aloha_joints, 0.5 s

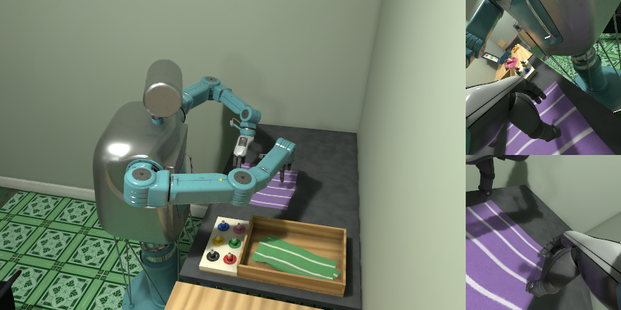R joints 87 -10 -85 54 85 -52 -16, 529 181 77, 0 0 -100, 25 97 0, 65, tips 15 7 124, 21 86 126, 4 87 126. L joints 74 72 -76 124 109 -65 -62, 345 221 78, -1 0 -100, 25 97 -1, 65, tips 15 -7 124, 21 -87 126, 4 -86 125. Torso joints 251. Base. Camera 435 -1082 1072, -8 81 -58, 100 7 -4
[1.285, 1.255, -1.328, 2.164, 1.911, -1.126, -1.074, 0.67, 0.015, -0.007, 0.124, 0.021, -0.087, 0.126, 0.004, -0.086, 0.125, 1.523, -0.173, -1.483, 0.936, 1.488, -0.910, -0.274, 0.67, 0.015, 0.007, 0.124, 0.021, 0.086, 0.126, 0.004, 0.087, 0.126, 0.251, 0.000, 0.000, 0.000]

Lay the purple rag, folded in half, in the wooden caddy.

[1.165, 1.200, -1.405, 2.057, 1.829, -1.008, -1.189, 0.67, 0.015, -0.007, 0.124, 0.021, -0.087, 0.126, 0.004, -0.087, 0.125, 1.397, -0.237, -1.503, 0.761, 1.481, -0.813, -0.424, 0.68, 0.015, 0.007, 0.125, 0.021, 0.086, 0.126, 0.004, 0.087, 0.126, 0.251, 0.000, 0.000, 0.000]
